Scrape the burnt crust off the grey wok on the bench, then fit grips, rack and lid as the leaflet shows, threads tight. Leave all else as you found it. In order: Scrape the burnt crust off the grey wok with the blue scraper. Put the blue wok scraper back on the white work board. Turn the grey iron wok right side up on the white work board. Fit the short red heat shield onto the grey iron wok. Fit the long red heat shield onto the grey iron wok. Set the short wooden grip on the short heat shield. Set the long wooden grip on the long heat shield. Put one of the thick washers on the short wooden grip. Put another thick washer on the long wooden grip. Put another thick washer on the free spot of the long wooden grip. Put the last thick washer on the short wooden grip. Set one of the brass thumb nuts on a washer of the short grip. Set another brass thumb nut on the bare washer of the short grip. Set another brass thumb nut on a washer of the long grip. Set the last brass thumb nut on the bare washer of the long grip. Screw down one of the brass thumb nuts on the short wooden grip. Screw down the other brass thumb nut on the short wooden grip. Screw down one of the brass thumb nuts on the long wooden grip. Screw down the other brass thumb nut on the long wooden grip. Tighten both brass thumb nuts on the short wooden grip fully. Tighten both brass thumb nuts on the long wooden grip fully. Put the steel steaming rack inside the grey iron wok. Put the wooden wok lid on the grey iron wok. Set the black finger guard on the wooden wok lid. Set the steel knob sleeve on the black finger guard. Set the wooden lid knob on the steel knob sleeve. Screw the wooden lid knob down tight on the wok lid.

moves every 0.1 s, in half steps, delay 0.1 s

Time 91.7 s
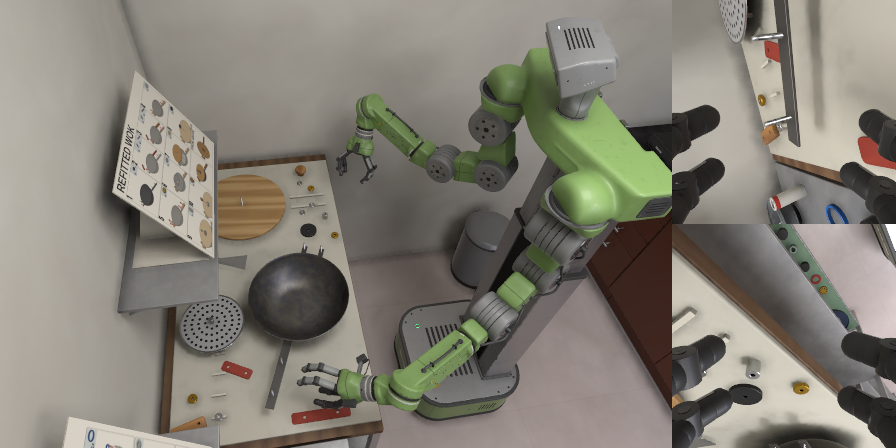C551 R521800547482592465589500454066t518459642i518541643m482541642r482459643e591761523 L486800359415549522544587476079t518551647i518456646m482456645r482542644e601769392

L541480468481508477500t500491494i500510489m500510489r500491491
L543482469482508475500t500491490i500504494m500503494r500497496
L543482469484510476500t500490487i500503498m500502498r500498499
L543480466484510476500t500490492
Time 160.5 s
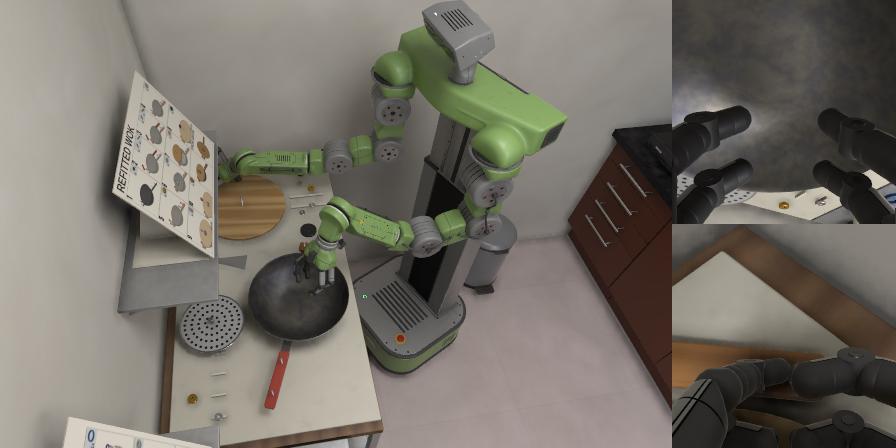C551 R394822571444570544562500578000t500497647i518511608m482511608r482489608e506776547 L483793432470592475564500423039t518527647i518472647m482473646r482527647e567775460

R511476491t500502500
R526474481t501500501
R537474469
R539476470
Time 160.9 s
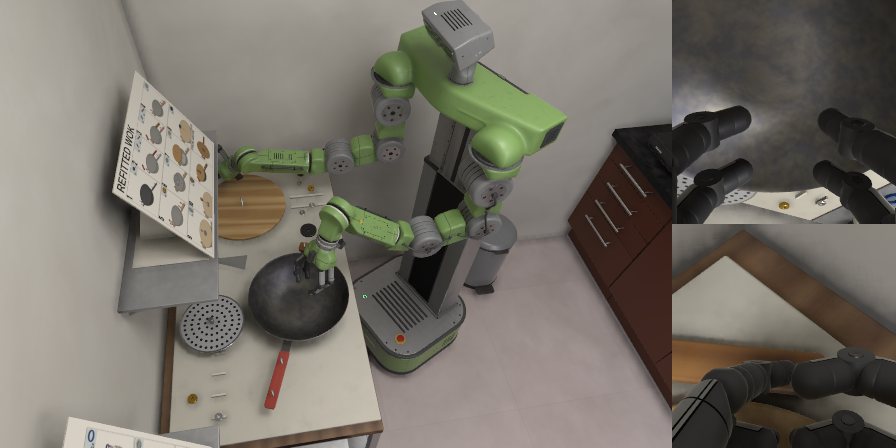C551 R396818569444570544562500578000t500500647i518511608m482511608r482489608e509775547 L483792432470592475564500423039t518527647i518472647m482473646r482527647e567775460

R529480478
R515488490
R506496497
hold
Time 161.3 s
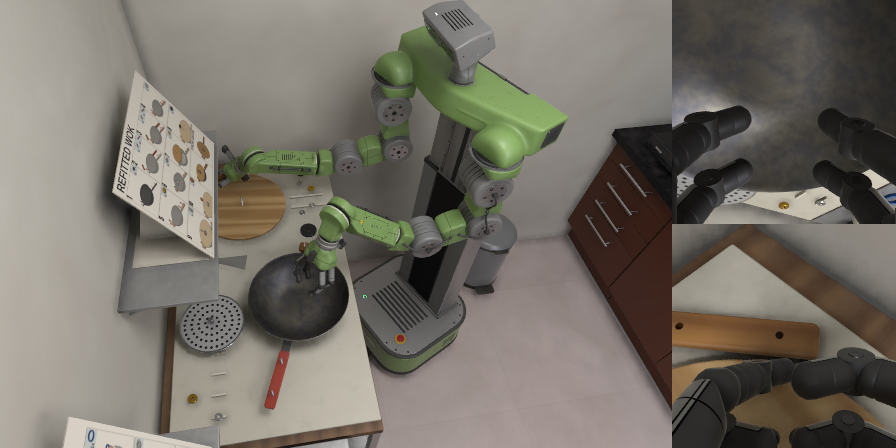C551 R402815565444570544562500578000t500500647i518511608m482511608r482489608e514776545 L483792432470592475564500423039t518527647i518472647m482473646r482527647e567775460

hold
R500496497500494500500
R494496495500486500500
R484496491500474500500
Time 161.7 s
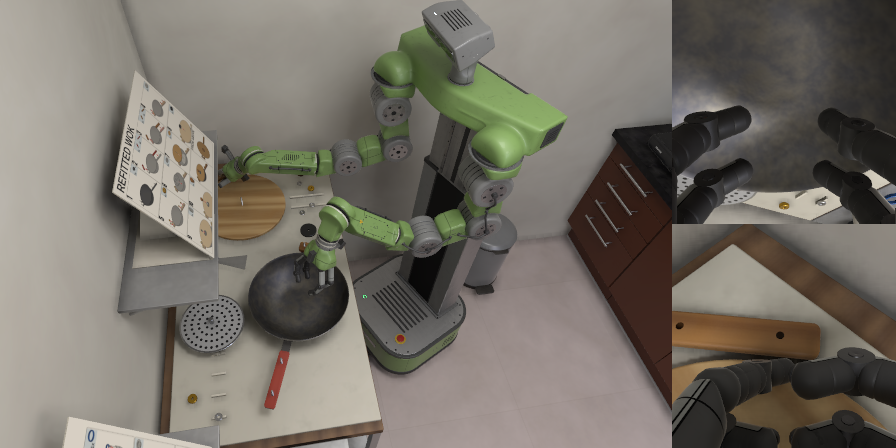C551 R402815565443570544561500579000t500500647i518511608m482511608r482489608e514776546 L483793432470592475564500423039t518527647i518472647m482473646r482527647e567775460

R477496487500464500500
R470494483499450501500
R464492480499442501500
R461492480500442503500
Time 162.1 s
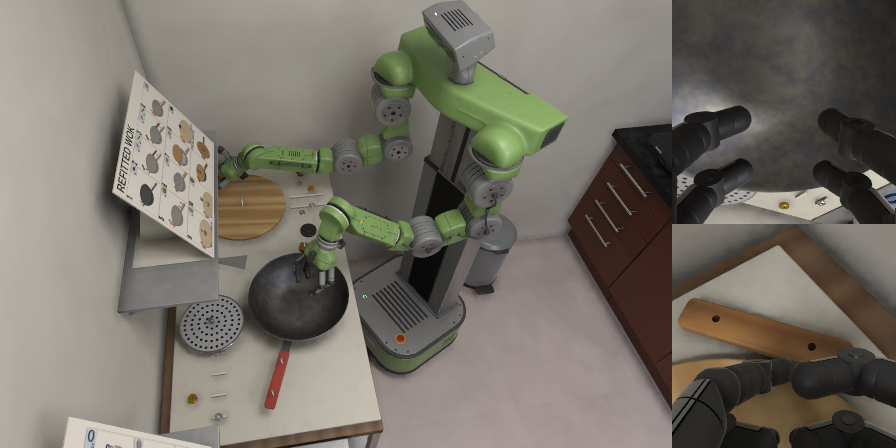C551 R395814561433570525535500594000t500500647i518511608m482511608r482489608e514776548 L483793432470592475564500423039t518527647i518472647m482473646r482527647e567775460

R463494481500446503500
R473498485500456500500
R481498491500470500500
R491500495499484501500
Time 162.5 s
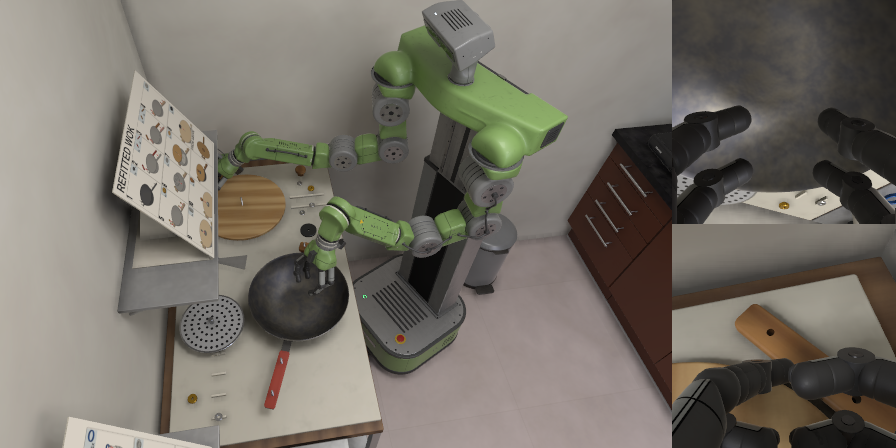C551 R388814557429570501501500600000t500500647i518511608m482511608r482489608e510775551 L483792432470592475564500423039t518527647i518472647m482473646r482527647e567775460

R500500497499492501500
hold
R503498500
hold
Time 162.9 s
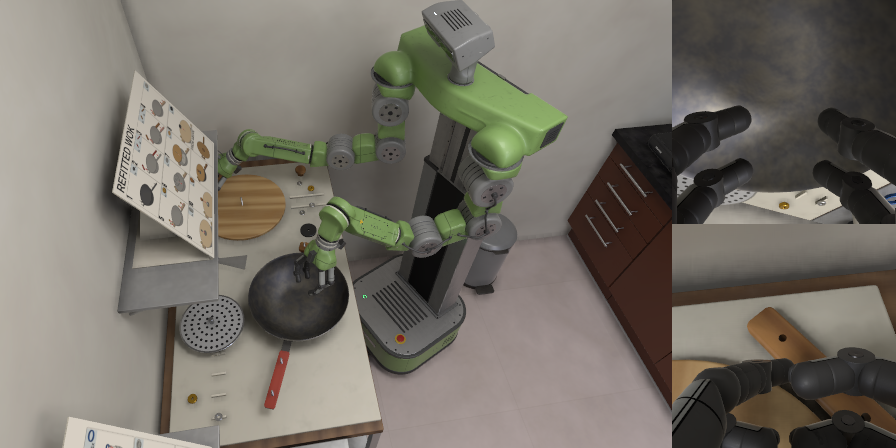C551 R387814556428570497496500600000t500500647i518511608m482511608r482489608e509775552 L483792432470592475564500423039t518527647i518472647m482473646r482527647e567775460

hold
R493504499
R482510499
R467518497
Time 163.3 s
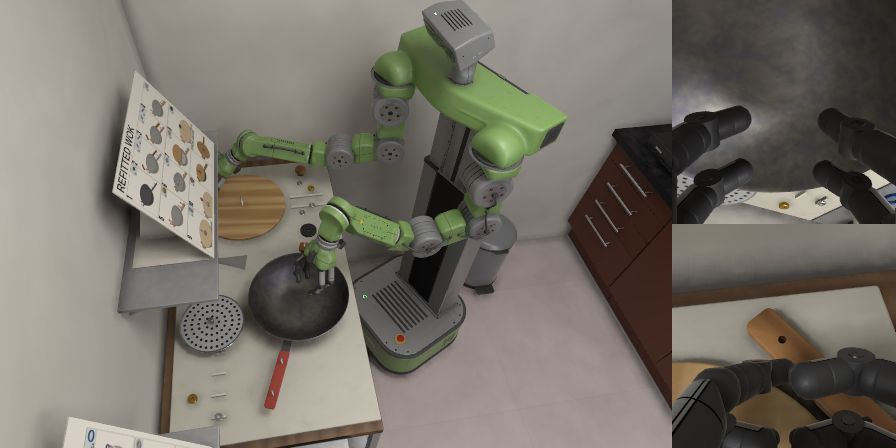C551 R385815556428570497496500600000t500500647i518511608m482511608r482489608e507775552 L483792432470592475564500423039t518527647i518472647m482473646r482527647e567775460

R459524497
R463524498
R474520498
R489514498
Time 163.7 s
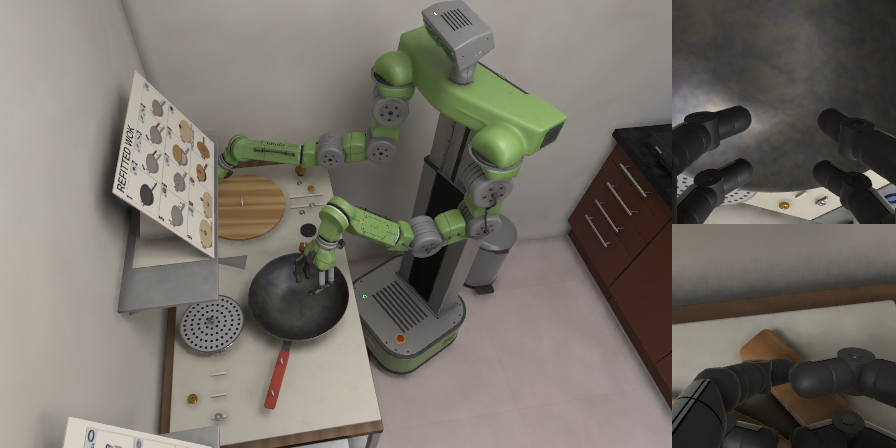C551 R378820556429570497496500600000t500500647i518511608m482511608r482489608e501774552 L483793432470592475564500423039t518527647i518472647m482473646r482527647e567775460

R499510499
R503504500
hold
R500502503500504500500
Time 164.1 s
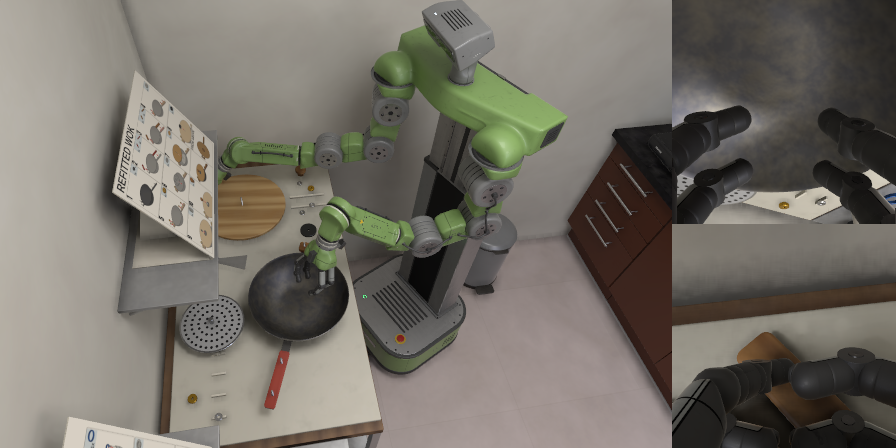C551 R377822556428569497496500600000t500500647i518511608m482511608r482489608e499774552 L483792432470592475564500423039t518527647i518472647m482473646r482527647e567775460

R495502509500510500500
R489502514501522499500t500501499
R485502519501532499500
R484502523500538500500
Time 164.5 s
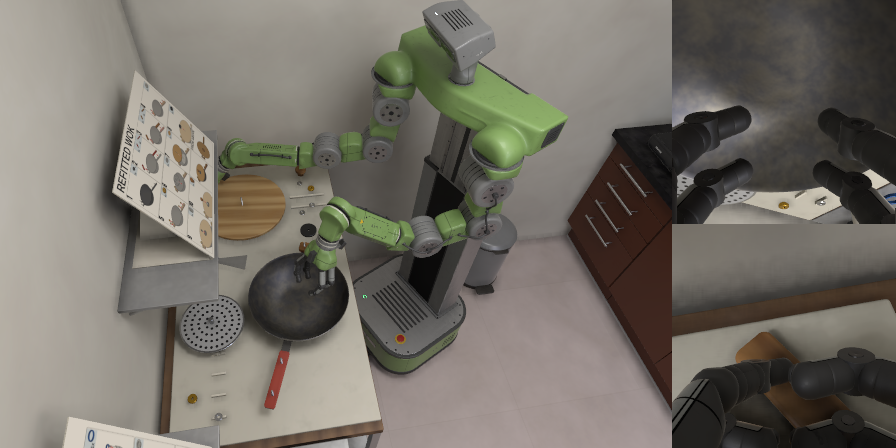C551 R375822558429570507510500600000t501499647i518511608m482511608r482489608e496772551 L483792432470592475564500423039t518527647i518472647m482473646r482527647e567775460

R485502525500538500500
R487502526500538500500t499501500
R488502527500540500500
R492502529501540499500t499502500
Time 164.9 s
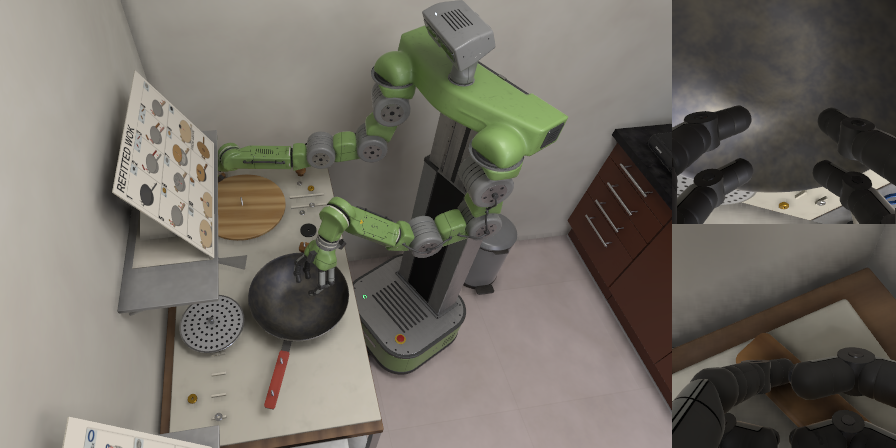C551 R372822563432570523532501595000t500499647i518511608m482511608r482489608e492770549 L483792432470592475564500423039t518527647i518472647m482473646r482527647e567775460

R497502530501538499500
R501502525501530499500
R502502518500520500500
R503500511
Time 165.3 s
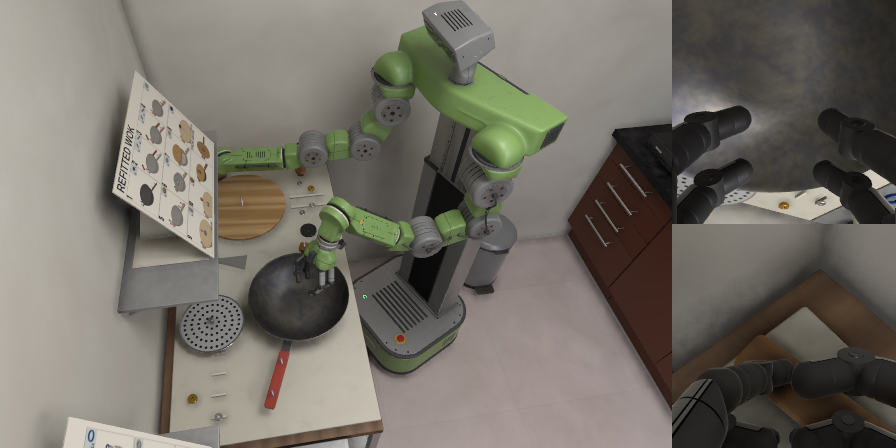C551 R370822568439570538553500585000t499500647i518511608m482511608r482489608e486767547 L483793432470592475564500423039t518527647i518472647m482473646r482527647e567775460

R504498507
R504494504t501502499
R504486501
R508480494
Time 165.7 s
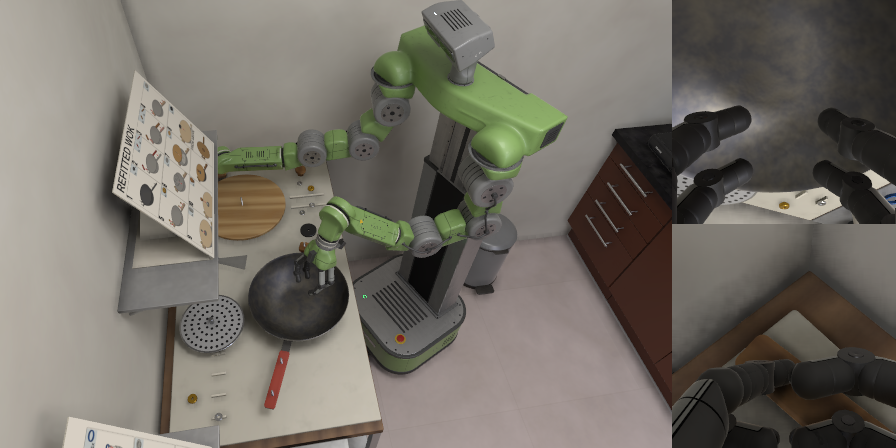C551 R371822569440570539555500583000t500501647i518511608m482511608r482489608e485766547 L483792432470592475564500423039t518527647i518472647m482473646r482527647e567775460

R515476490t500499500
R529476481
R540472475
R540478475t500499500
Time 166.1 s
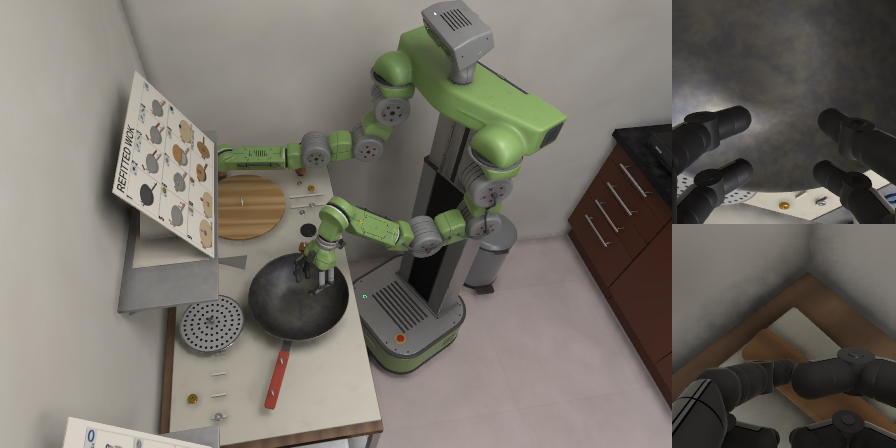C551 R376817566440570539555501583000t500501646i518511608m482511608r482489608e490768546 L483793432470592475564500423039t518527647i518472647m482473646r482527647e567775460

R529480481
R515490490
R507496496
hold
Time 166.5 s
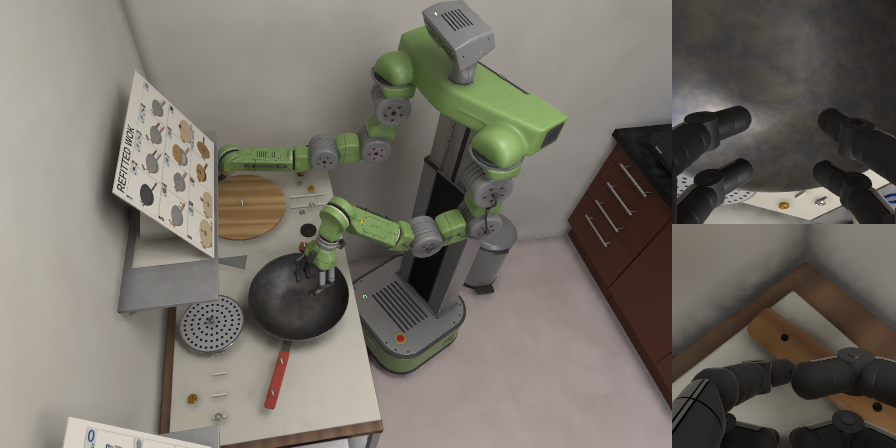C551 R379815563440570539555501583000t500500646i518511608m482511608r482489608e494769545 L483792432470592475564500423039t518527647i518472647m482473646r482527647e567775460

hold
Ri500500501
Rt502489504i500503511m500504511r500497511
Rt507470508i500520531m500520531r500480531
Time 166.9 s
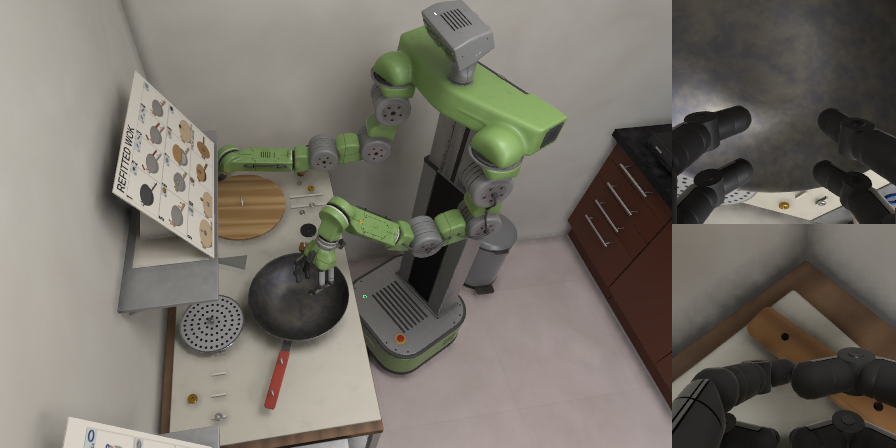C551 R379815563440570539555500583000t501497648i518512612m482512611r482488611e494769545 L483792432470592475564500423039t518527647i518472647m482473646r482527647e567775460

Rt514443504i500546537m500546537r500454537
Rt514444497i500555524m500555524r500445524
Rt508462493i500538507m500538507r500462507
Rt505481494
